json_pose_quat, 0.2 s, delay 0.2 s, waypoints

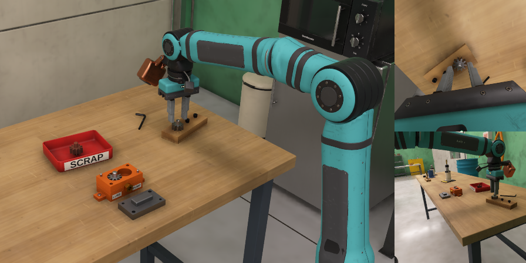R 649 -270 66, -1 0 -100, 53 85 -1, 34. Camera 3 1091 850, 34 -81 -48, -90 -42 6
{"arm": {"position": [0.649, -0.270, 0.066], "rotation": [0.003, -0.276, -0.961, 0.002], "gripper": 0.034}}

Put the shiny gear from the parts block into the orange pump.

{"arm": {"position": [0.649, -0.270, 0.054], "rotation": [0.003, -0.277, -0.961, 0.000]}}
